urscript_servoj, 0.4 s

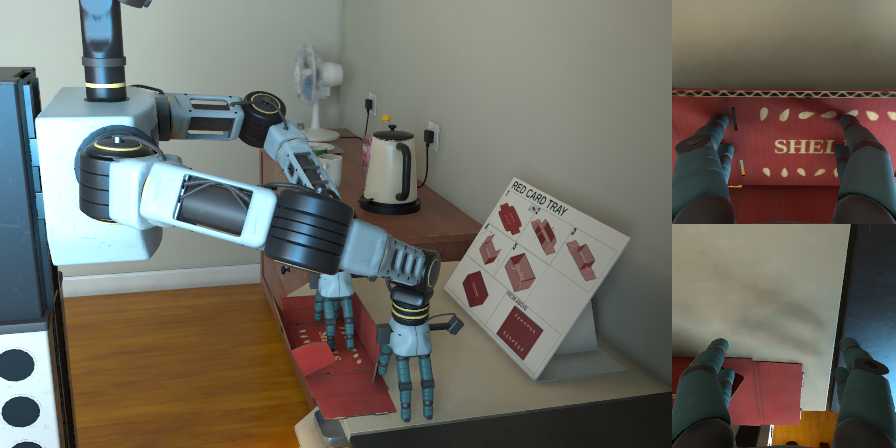R joints 85 41 -113 87 -90 62 -43, 501 -205 30, 1 5 -100, -2 -100 -5, 112, tips 19 -66 131, 19 66 131, -19 67 131, -19 -66 131. L joints 90 18 -121 90 -91 59 -19, 446 60 14, 0 0 -100, -3 -100 0, 112, tips 19 66 131, 19 -66 131, -19 -66 131, -19 66 131. Torso joints 673. Base. Camera 120 -1181 658, 24 92 -31, 97 -25 3
servoj([1.4912, 0.7174, -1.9643, 1.5170, -1.5786, 1.0810, -0.7424]) # right
rq_move(0) # right
set_thumb([0.019, -0.066, 0.131]) # right
set_index([0.019, 0.066, 0.131]) # right
set_middle([-0.019, 0.067, 0.131]) # right
set_ring([-0.019, -0.066, 0.131]) # right
servoj([1.5623, 0.3126, -2.1191, 1.5678, -1.5850, 1.0211, -0.3360]) # left
rq_move(0) # left
set_thumb([0.019, 0.066, 0.131]) # left
set_index([0.019, -0.066, 0.131]) # left
set_middle([-0.019, -0.066, 0.131]) # left
set_ring([-0.019, 0.066, 0.131]) # left
set_torso([0.673])
set_base([0.000, 0.000, 0.0000])

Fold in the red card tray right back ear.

servoj([1.5269, 0.7527, -2.0204, 1.7235, -1.6541, 1.0590, -0.5593]) # right
rq_move(1) # right
set_middle([-0.019, 0.066, 0.131]) # right
servoj([1.5480, 0.2928, -2.1296, 1.5455, -1.5918, 1.0235, -0.3347]) # left
rq_move(25) # left
set_thumb([0.019, 0.063, 0.133]) # left
set_index([0.019, -0.061, 0.132]) # left
set_middle([-0.019, -0.061, 0.133]) # left
set_ring([-0.019, 0.061, 0.133]) # left
set_base([0.000, 0.000, -0.0001])
